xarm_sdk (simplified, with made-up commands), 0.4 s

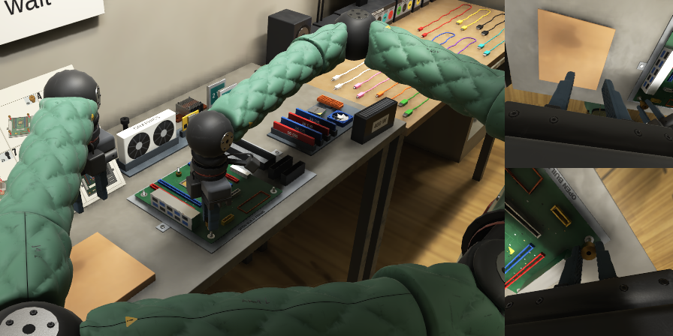R 640 140 58, 0 0 -100, -87 49 0, 21. L 758 336 174, 0 0 -100, -6 -100 1, 42. Camera 50 830 823, 48 -67 -57, -80 -60 3
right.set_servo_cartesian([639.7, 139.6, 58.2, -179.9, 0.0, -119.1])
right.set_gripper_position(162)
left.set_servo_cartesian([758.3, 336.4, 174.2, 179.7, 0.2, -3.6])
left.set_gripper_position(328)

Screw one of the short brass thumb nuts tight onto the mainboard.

right.set_servo_cartesian([639.6, 139.5, 47.6, -179.9, 0.0, -119.1])
right.set_gripper_position(0)
left.set_servo_cartesian([758.4, 336.6, 174.1, 179.7, 0.2, -3.6])
